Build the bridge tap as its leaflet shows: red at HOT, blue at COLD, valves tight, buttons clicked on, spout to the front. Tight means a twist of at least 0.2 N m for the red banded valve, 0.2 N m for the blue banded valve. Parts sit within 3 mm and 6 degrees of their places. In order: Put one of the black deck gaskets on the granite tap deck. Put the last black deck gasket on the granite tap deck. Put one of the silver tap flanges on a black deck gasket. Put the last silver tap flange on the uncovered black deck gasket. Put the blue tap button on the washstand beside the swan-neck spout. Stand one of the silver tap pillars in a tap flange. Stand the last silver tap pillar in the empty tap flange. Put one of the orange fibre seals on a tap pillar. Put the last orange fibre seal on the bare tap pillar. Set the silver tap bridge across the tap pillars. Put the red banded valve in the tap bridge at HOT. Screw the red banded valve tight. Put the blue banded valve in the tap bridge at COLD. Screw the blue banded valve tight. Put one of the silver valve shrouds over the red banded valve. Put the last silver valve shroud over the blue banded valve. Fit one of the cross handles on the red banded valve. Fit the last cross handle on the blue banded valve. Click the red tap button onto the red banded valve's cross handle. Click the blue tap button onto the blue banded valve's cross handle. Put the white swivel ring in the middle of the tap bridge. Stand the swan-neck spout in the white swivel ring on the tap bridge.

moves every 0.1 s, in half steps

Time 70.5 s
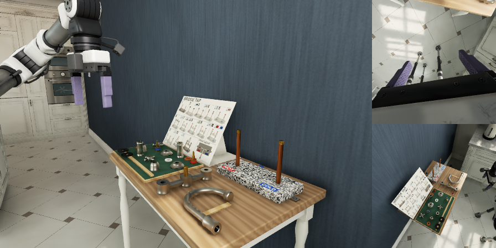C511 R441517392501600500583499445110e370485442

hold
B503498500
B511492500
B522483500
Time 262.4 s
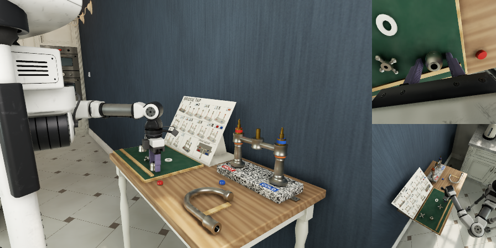C511 R469588460500600500545500411055e379528465

hold
R500500500500500500460
R500500500500500500460
R500500500500500500460
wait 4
R500500500500500500461
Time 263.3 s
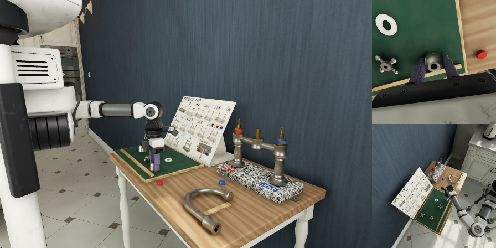C511 R469588460500600500545500411038e379528465

hold
hold
R504484501
R514464499
R540440498
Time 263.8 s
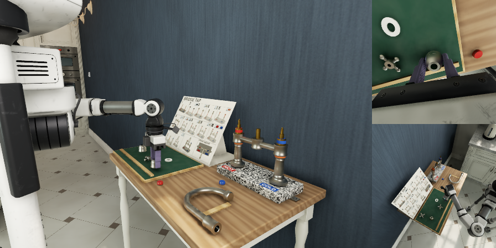C511 R471584460500600500545500411038e380527466

R567428497
R587426498
R595430497
R597434497
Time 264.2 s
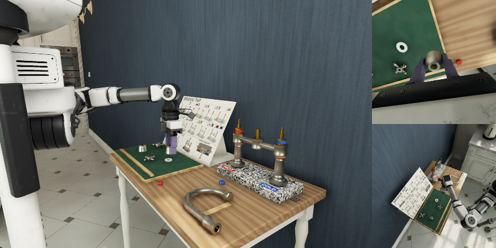C511 R489569459499600500545500411038e397519471

R597434497
R600434498
R600436498
R599436496
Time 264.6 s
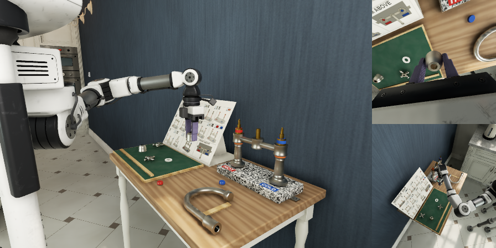C511 R508557458499600500545500411038e417511472

R597436497
R597434497
R598434498
R597434497500500498500
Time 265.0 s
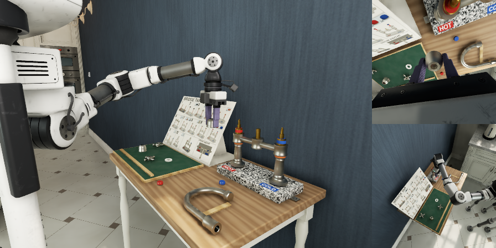C511 R528543458499600500545500411038e438504468

R597436497
R595440497
R591448498
R571468498
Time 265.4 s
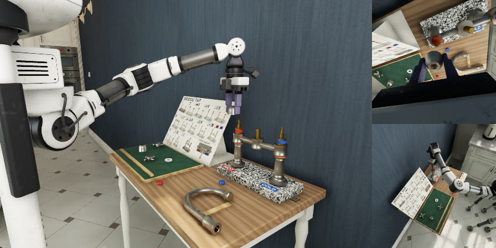C511 R547532457499600499545499411038e458499458

R547488499
R521500502
R507500503
hold
hold
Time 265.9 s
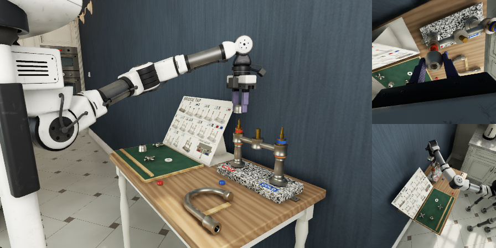C511 R551531457500600500545500411038e464498454

R500512500
R500526500
R500534500502500500500
R500532500
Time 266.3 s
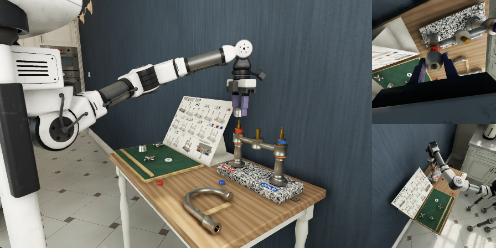C511 R551536457500600500545500411038e464500455

R500528500
R500532502
R500548502
R500560500
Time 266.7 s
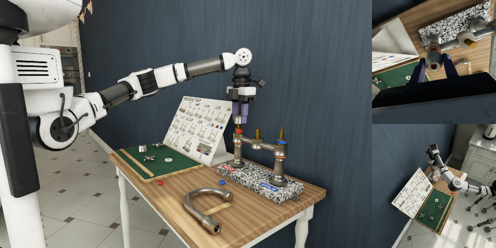C511 R552543457500600501545500411038e463503457

R500554500
R500536500500500500515
R500518500
R500506500
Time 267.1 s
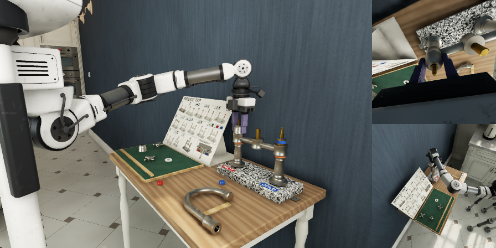C511 R552551457500600501545500411038e462507459

hold
hold
hold
hold
hold
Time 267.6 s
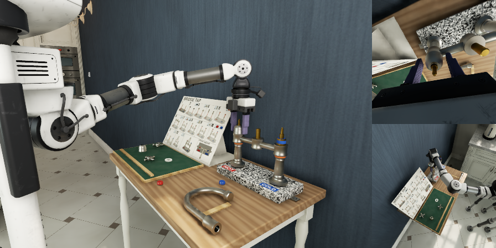C511 R551551457500600501545500411053e462507459

R500482500
R498460500
R494428501
R484412503
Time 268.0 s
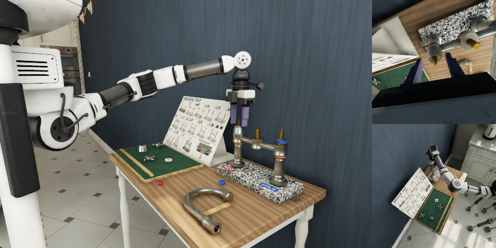C511 R551541457500600501545500411053e462504457

R463430510500496500500
R439468521500492500500
R417506531500488502500
R403528536498488502500
